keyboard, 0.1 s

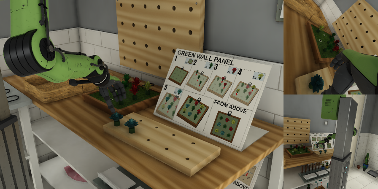R -117 434 1024, 29 96 6, 15 -10 98, 73, tips 15 3 124, 21 90 125, 4 91 125, -13 91 122. Base. Camera 549, -1 36 93, 100 4 0

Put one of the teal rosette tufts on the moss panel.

> f13 s1 x11
